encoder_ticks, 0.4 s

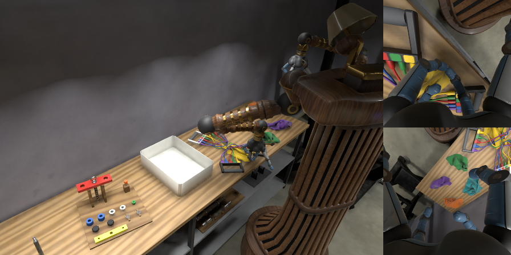R joints 42 103 -69 120 113 -101 55, 518 -106 504, 0 0 -100, 89 46 0, 163, tips 0 -148 155, 80 0 179, 0 35 132, -80 0 179. L joints 72 71 -139 144 38 -81 113, 302 228 20, 1 1 -100, -88 -47 -1, 163, tips 0 149 154, 10 -2 173, 0 -34 132, -8 -1 173. Torso joints 399. Base. Camera -903 1095 1170, 80 -26 -54, -28 -96 5
2527,3225,1267,3418,3328,900,2678,163,0,-148,155,80,0,179,0,35,132,-80,0,179,2868,2854,469,3683,2485,1123,3330,163,0,149,154,10,-2,173,0,-34,132,-8,-1,173,399,0,0,2048

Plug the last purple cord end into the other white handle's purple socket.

2527,3225,1267,3418,3328,900,2678,163,0,-148,155,80,0,179,0,35,132,-80,0,179,2866,2843,455,3692,2470,1110,3343,163,0,148,154,-3,0,165,0,-34,133,5,0,163,399,0,0,2048
